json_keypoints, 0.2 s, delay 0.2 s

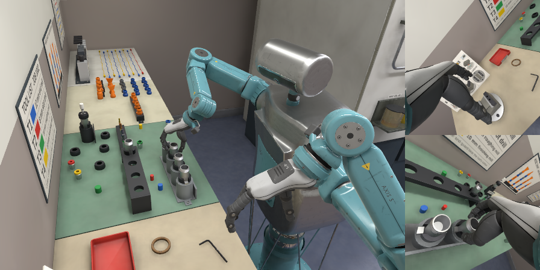R 456 -167 962, 0 -3 -100, 89 -46 2, 38, tips 15 21 124, 24 74 125, 7 74 125. L 339 411 1181, 0 0 -100, -100 0 0, 96, tips 15 12 123, 21 -106 124, 4 -106 125. Base. Camera 531 778 1604, -16 -84 -52, -99 17 4
{"right": {"points": [455.5, -163.8, 1082.1, 430.1, -153.6, 961.7, 481.9, -180.2, 962.6], "thumb": [14.7, 20.6, 124.0], "index": [23.9, 73.7, 124.9], "middle": [7.2, 74.0, 125.2]}, "left": {"points": [338.9, 411.4, 1300.6, 280.8, 411.4, 1180.7, 396.8, 411.4, 1180.6], "thumb": [15.1, 12.0, 123.1], "index": [21.2, -105.7, 124.2], "middle": [4.1, -106.2, 125.3]}, "base": [0.0, 0.0, 0.000]}

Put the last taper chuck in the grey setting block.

{"right": {"points": [455.2, -165.5, 1097.9, 429.5, -152.9, 977.6, 482.5, -180.2, 978.2], "thumb": [14.8, 19.0, 124.0], "middle": [6.3, 74.5, 124.8]}, "left": {"points": [338.9, 411.3, 1300.8, 280.8, 411.4, 1180.8, 396.8, 411.4, 1180.7]}, "base": [0.0, -0.2, 0.000]}
